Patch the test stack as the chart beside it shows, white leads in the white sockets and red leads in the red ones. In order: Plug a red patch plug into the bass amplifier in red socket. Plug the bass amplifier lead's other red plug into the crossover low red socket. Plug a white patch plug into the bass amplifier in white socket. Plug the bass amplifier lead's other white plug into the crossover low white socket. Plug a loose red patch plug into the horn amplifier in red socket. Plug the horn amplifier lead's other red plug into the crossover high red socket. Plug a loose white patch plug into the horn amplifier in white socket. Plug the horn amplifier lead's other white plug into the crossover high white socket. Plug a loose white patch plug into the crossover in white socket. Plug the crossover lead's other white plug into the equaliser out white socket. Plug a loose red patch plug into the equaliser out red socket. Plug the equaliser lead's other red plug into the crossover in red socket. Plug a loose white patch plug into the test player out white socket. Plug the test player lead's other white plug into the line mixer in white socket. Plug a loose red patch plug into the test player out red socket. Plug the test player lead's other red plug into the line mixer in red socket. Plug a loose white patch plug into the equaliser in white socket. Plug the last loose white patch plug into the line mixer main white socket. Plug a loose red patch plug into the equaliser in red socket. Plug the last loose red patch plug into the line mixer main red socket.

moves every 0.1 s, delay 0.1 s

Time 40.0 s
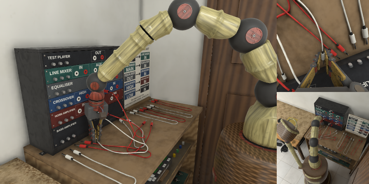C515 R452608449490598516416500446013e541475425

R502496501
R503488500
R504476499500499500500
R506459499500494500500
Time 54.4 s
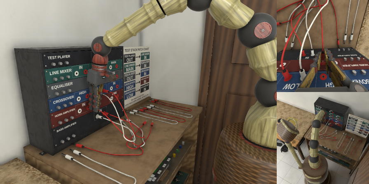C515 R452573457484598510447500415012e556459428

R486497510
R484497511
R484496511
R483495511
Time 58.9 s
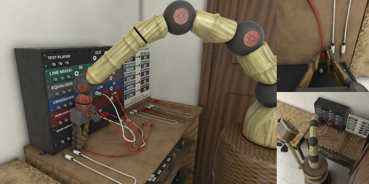C515 R439608434484598510448500415024e537480419

hold
R502500501500500500476
hold
hold
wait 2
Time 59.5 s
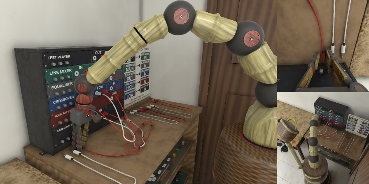C515 R439608434484598509448499415024e537480419

hold
hold
hold
hold
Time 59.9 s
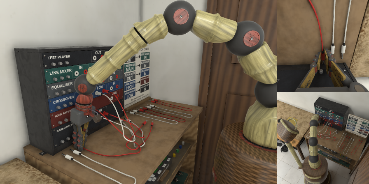C515 R439608434484598509448500415013e537480419

hold
R503493499
R506483498
R510467496
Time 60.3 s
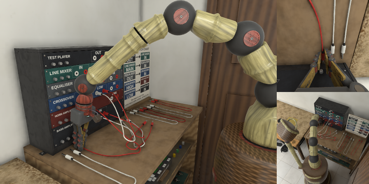C515 R439608434484598510448500415012e537479419

R517453495
R520443499
R521439507500501499500
R521439516
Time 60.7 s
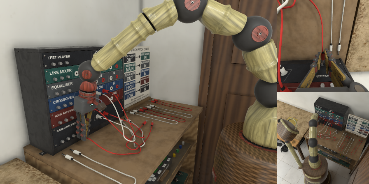C515 R445592432483598510448500414012e546468418

R523442522
R527447527
R533453530
R529463531
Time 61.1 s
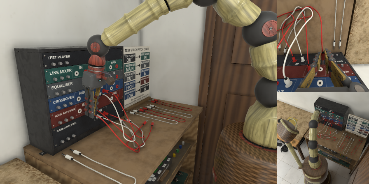C515 R455567441484598510447500415012e563453421

R516474530
R502486526
R492495519
R492498511
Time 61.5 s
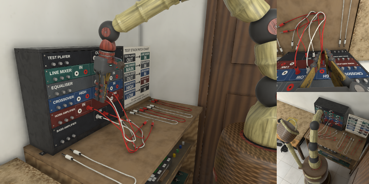C515 R461558451484598509447500415012e567450424

R496498504501500500500
R501497501
hold
hold
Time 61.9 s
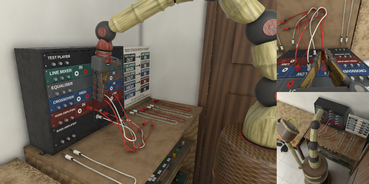C515 R458559453485598510447501415012e565452425

hold
hold
R496498504
R491498507
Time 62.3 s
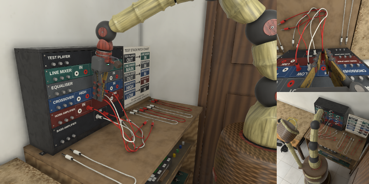C515 R459559453485598510447501415012e565452425

R488499509
R490499508
R492498507
R494497505
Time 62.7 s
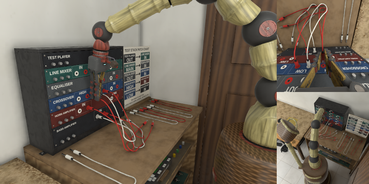C515 R454559456485598510447501415012e561454426

R496498503
R498498502
hold
hold
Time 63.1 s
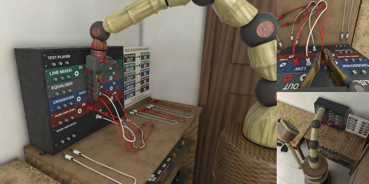C515 R452558457485598510447501415012e559455427

hold
hold
R496498504
R490497507
R486497510
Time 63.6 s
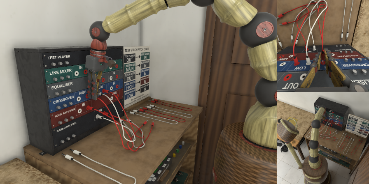C515 R451558458485598510447501415012e559456427

R485497510
R485497510
R485496509
hold
